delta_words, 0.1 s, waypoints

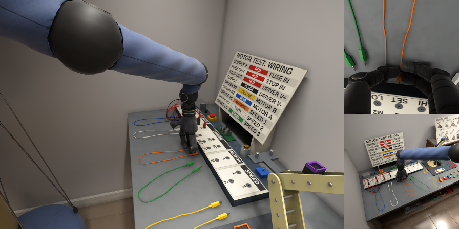R 78 533 657, 4 100 -7, -25 8 97, 1, tips 0 -15 158, 15 7 160, -15 10 160. Base. Camera 538, 0 47 88, 100 0 0

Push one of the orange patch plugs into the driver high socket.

R left 1 up 6 tipaway 1 close 1t500518490i500489493m500486492 B500500500
